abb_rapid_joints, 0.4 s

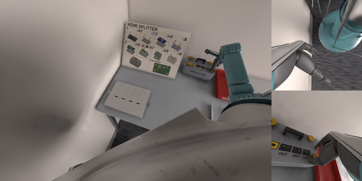R joints 5 42 30 75 9 -71 44, 340 -715 951, 1 -1 -100, 26 -97 1, 23, tips 14 19 125, 15 69 125, 7 44 75. L joints -34 12 -9 79 10 -49 7, -22 257 644, -71 0 -70, -70 3 71, 96, tips 15 12 123, 21 -106 124, 4 -106 125. Torso joints 437. Base. Head -26 57. Camera 94 -29 1480, 49 -23 -84, -43 -90 0
T_ROB_R: MoveAbsJ [5.1,41.8,30.2,74.7,9.0,-71.1,44.3], vmax, fine, tool0;
T_ROB_R: g_MoveTo 23.0;
T_ROB_R: Set_thumb [13.8,18.6,124.7];
T_ROB_R: Set_index [15.4,69.2,125.3];
T_ROB_R: Set_middle [6.5,43.9,74.5];
T_ROB_L: MoveAbsJ [-34.0,12.3,-9.2,79.3,9.6,-49.4,6.5], vmax, fine, tool0;
T_ROB_L: g_MoveTo 96.0;
T_ROB_L: Set_thumb [15.1,12.0,123.1];
T_ROB_L: Set_index [21.2,-105.7,124.2];
T_ROB_L: Set_middle [4.1,-106.2,125.3];
Set_torso [437.1];
Set_base [0.0,0.0,0.0];
Set_head [-25.5,57.4];

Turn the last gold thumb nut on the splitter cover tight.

T_ROB_R: MoveAbsJ [0.7,39.0,32.0,82.6,7.9,-74.3,46.2], vmax, fine, tool0;
T_ROB_R: g_MoveTo 15.6;
T_ROB_R: Set_thumb [16.4,25.2,124.6];
T_ROB_R: Set_index [15.3,69.6,125.4];
T_ROB_L: MoveAbsJ [-34.0,12.2,-9.2,79.4,9.5,-49.4,6.6], vmax, fine, tool0;
Set_base [0.0,-0.2,0.0];
Set_head [-25.4,57.4];
